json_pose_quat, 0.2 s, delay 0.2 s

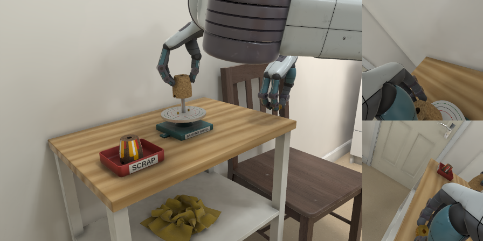R 525 9 63, 1 1 -100, 43 90 1, 19, tips 22 39 153, 30 79 154, 6 78 153. L 776 175 167, 0 1 -100, -74 -67 0, 42, tips 22 -26 153, 30 -88 154, 5 -90 155. Camera 335 946 347, 47 -81 -34, -87 -49 -5
{"right": {"position": [0.525, 0.009, 0.063], "rotation": [0.002, 0.221, 0.975, 0.004], "gripper": 0.019, "thumb": [0.022, 0.039, 0.153], "index": [0.030, 0.079, 0.154], "middle": [0.006, 0.078, 0.153]}, "left": {"position": [0.776, 0.175, 0.167], "rotation": [0.002, -0.914, 0.405, 0.002], "gripper": 0.042, "thumb": [0.022, -0.026, 0.153], "index": [0.030, -0.088, 0.154], "middle": [0.005, -0.090, 0.155]}}

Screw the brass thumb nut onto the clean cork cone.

{"right": {"gripper": 0.004, "thumb": [0.023, 0.054, 0.149], "index": [0.030, 0.068, 0.151], "middle": [0.006, 0.074, 0.152]}, "left": {"position": [0.776, 0.175, 0.119], "rotation": [0.002, -0.914, 0.405, 0.001], "gripper": 0.027, "thumb": [0.023, -0.042, 0.150], "index": [0.030, -0.079, 0.152], "middle": [0.006, -0.084, 0.153]}}
